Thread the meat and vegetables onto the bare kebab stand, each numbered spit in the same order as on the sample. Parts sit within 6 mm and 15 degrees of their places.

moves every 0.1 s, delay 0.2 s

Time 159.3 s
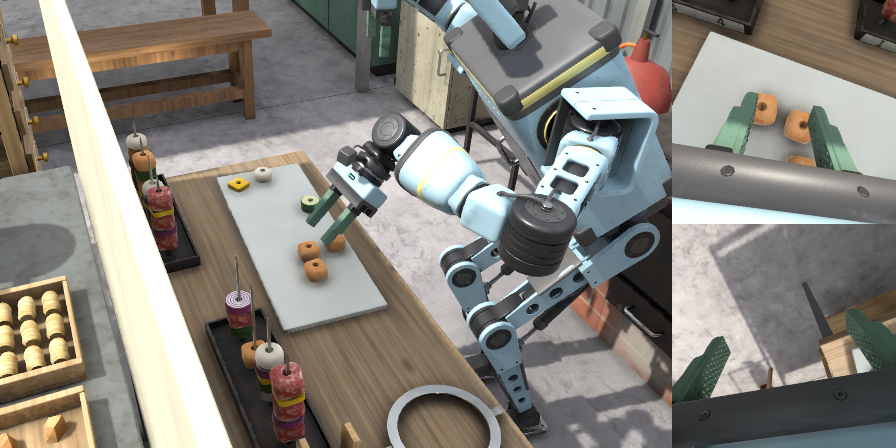C537 R530660633501600501519501402110e538635703 L501694502437571467453500588049e577659456

L508520521500499499500
L504515510
L502509503500500500500
hold
hold
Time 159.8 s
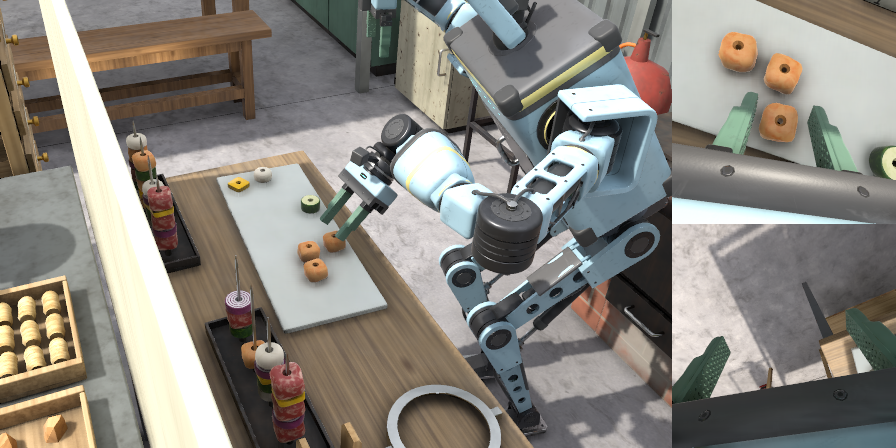C537 R530660633501600501519501402110e538635703 L505702512438571465451500587049e571664461

hold
L500501500
L500503500
L500505500
L500505500
L500505500
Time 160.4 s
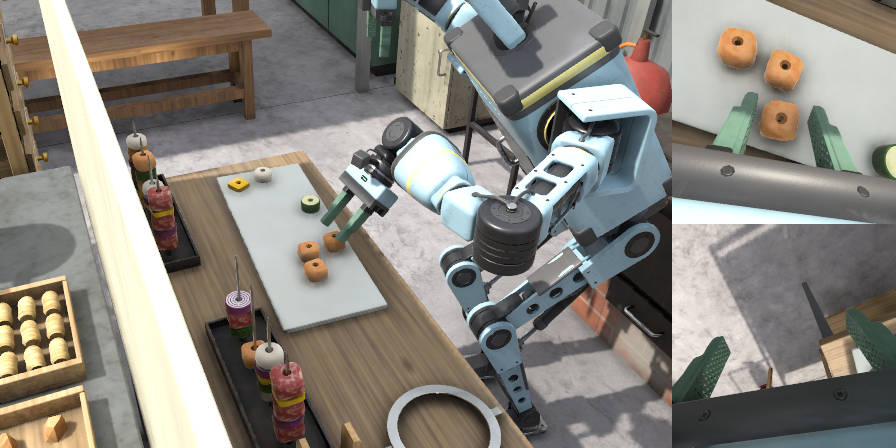C537 R530660633501600501519500402110e538635703 L505703512438571466451500587049e571664461

L500505500
L499506500
L499506500
L500506500
L501506500500500500497
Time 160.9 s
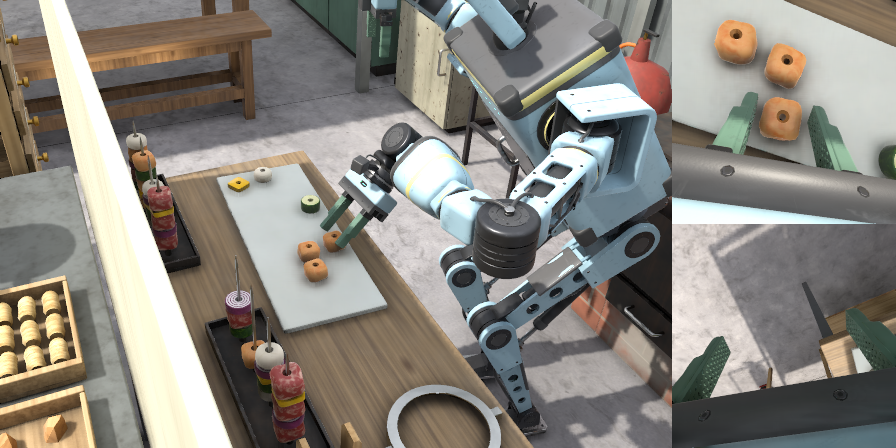C537 R530660633501600501519500402110e538635703 L505706512438571466451500587049e571666461

L500506500
L500506500500500500497
L500505500
L500503500500500500497
hold
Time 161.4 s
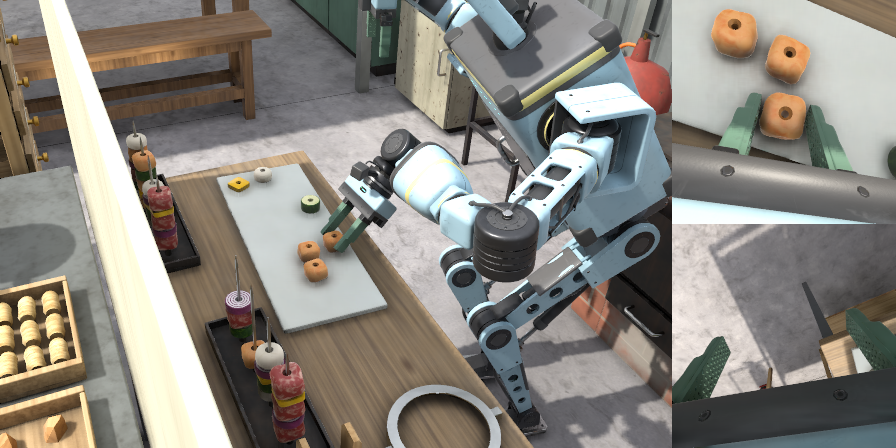C537 R530660633501600501519500402110e538635703 L505709512438571466451500587043e571668461

L500500500500500500497
hold
L500500500500500500497
hold
L500498500
L500492500
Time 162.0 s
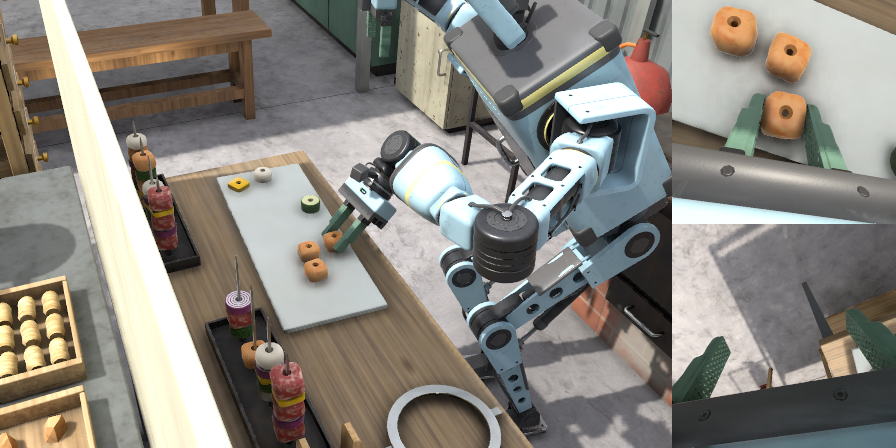C537 R530660633501600501519500402110e538635703 L505710512438571466451500587036e571668461

L500483499e501488498
L499470497e502481497
L496461492500501500500
L489461479
L483466467500502500500
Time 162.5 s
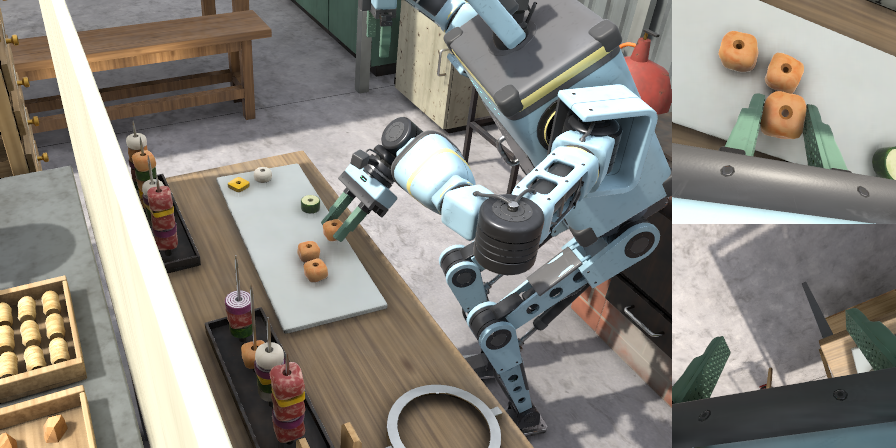C537 R530660633501600501519500402110e538635703 L504698510438571466452500588036e572661460

L480471460500502500500
L479474458500502500500
L478476457500503500500e517492491
L478476457e514492493
L479476457500502501500e511493495
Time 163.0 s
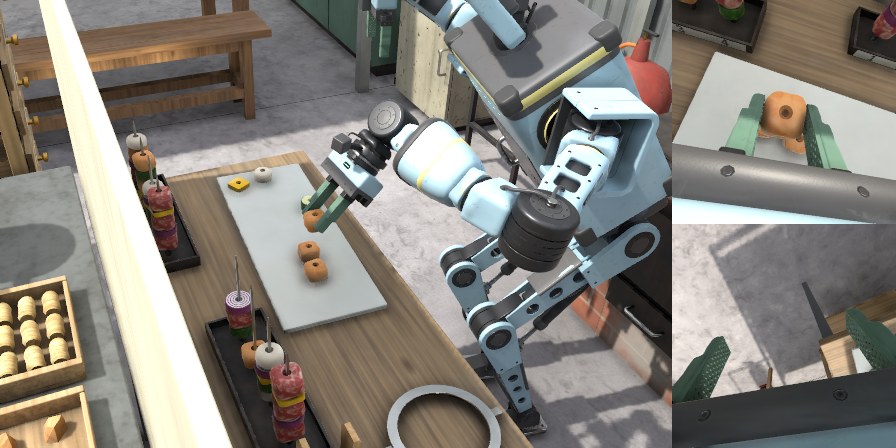C537 R530660633501600501519500402110e538635703 L493683490437571469455500589036e582656454

L479476457500503501500e509493496
L479477457
L479476458500502500500
L480478461
L483481466499501501500
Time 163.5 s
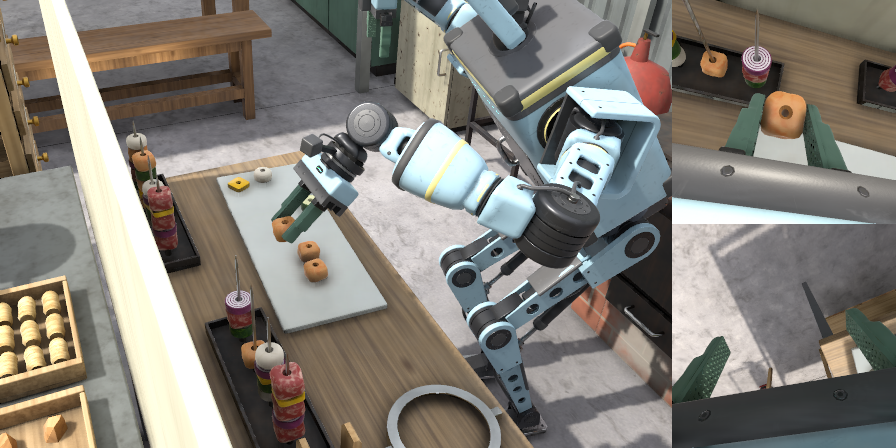C537 R530660633501600501519501402110e538635703 L482670467436571471459500591036e585652452

L488486477
L493492487
L497497494500500500500
hold
hold
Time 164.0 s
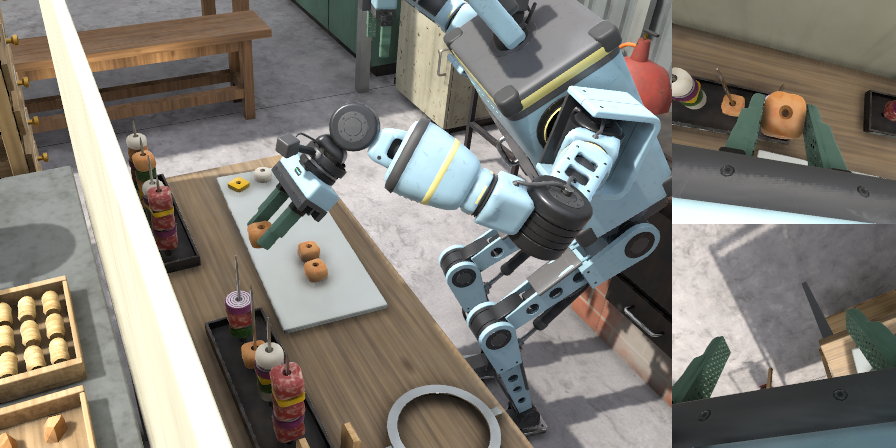C537 R530660633501600501519501402110e538635703 L476664455435571472460500592036e582651454

L490501496
L481501492
L479503491
L482503492
L489505495
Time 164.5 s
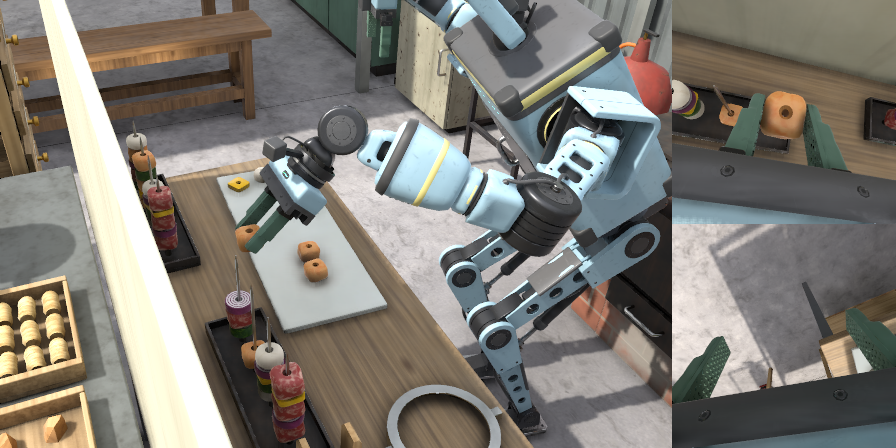C537 R530660633501600501519501402110e538635703 L470664453435571472460500592036e577651457

L495508498
L499512499
L500516500
L500521500
L500526500
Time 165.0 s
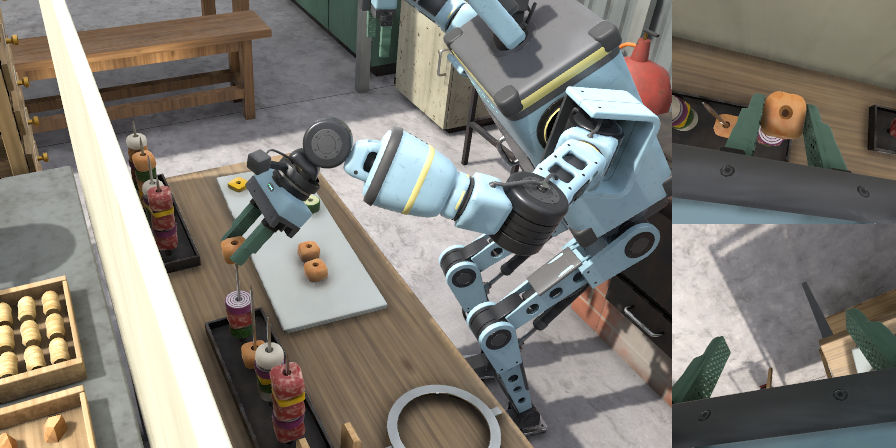C537 R530660633501600501519501402110e538635703 L467669451435571472460500592036e576653458

L500531500e505510496
L500532500e506509496
L500527500
L500521500
L500513500
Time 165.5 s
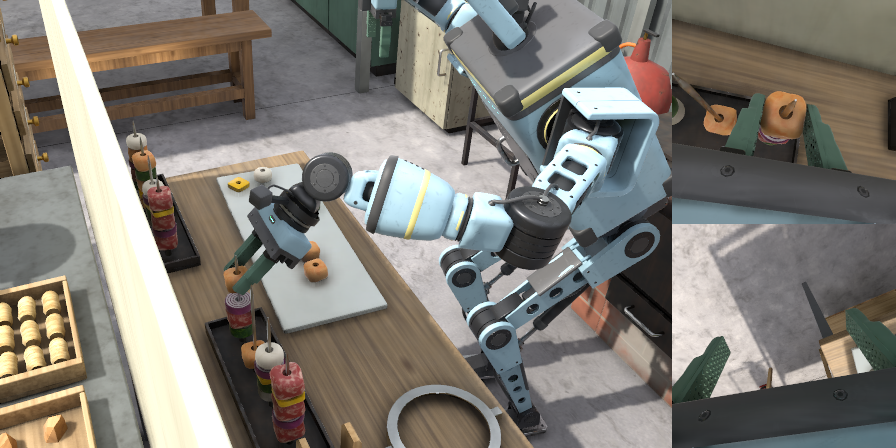C537 R530660633501600501519501402110e538635703 L467685451435571472460500592036e578658456

L500506500500500500513
L500502500
hold
hold
hold
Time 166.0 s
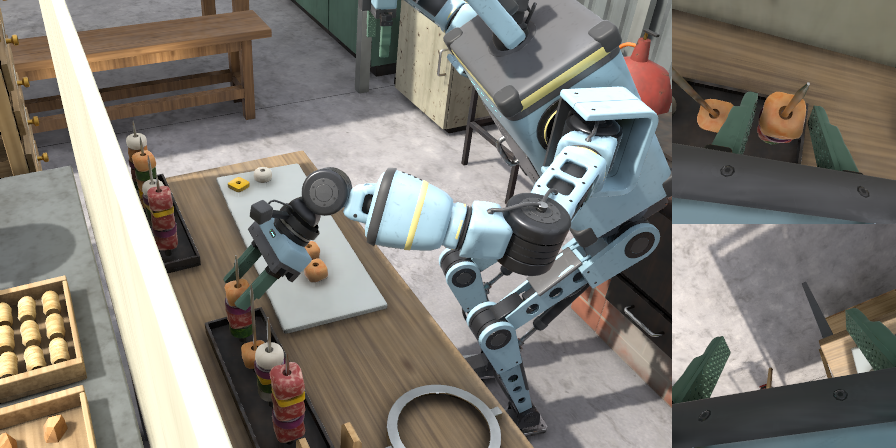C537 R530660633501600501519500402110e538635703 L467688451435571472460500592049e578660456

hold
L505496503
L512492506
L522484511
L529479518500501500500
L525482531500503500500
L516491544500505500503
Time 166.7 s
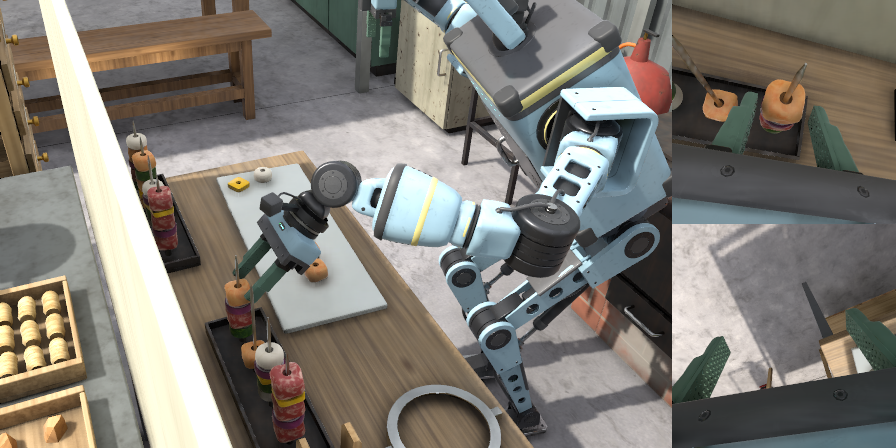C537 R530660633501600501519500402110e538635703 L474684455435571472460500592049e584658452

L504501553500506499500e492498504
L496507555500507499500e483497509
L492508556500507500500
L492508556500507500500
L492510556500508500500
